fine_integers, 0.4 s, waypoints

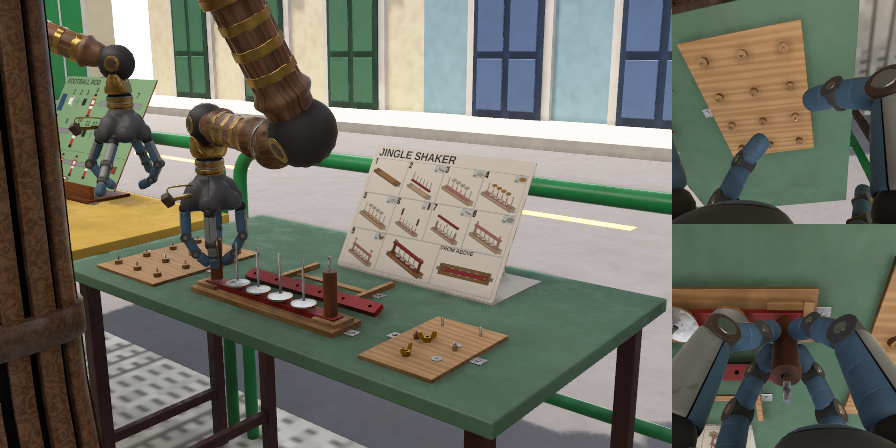R 420 98 66, 1 0 -100, 71 70 1, 20, tips 0 -18 178, 19 0 179, 0 22 179, -20 0 178. L 423 413 181, 0 0 -100, -57 82 0, 55, tips 0 38 168, 146 0 157, 0 -37 168, -146 0 157. Base. Camera -557 -1135 520, 72 65 -24, 67 -74 -2
42032,9769,6614,12110,28930,67,2010,0,-1791,17842,1933,-24,17884,33,2179,17867,-1988,19,17849,42348,41311,18142,9361,-29987,13,5525,0,3774,16813,14628,20,15712,4,-3711,16776,-14557,16,15749,0,0,0

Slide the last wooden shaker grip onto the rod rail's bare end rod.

41987,9755,6219,12103,28921,119,542,0,-1199,17632,1020,102,17479,36,1071,17357,-1107,182,17414,42331,41289,18149,9360,-29987,14,5557,0,3753,16834,14657,21,15669,4,-3740,16789,-14563,17,15742,1,-12,-3
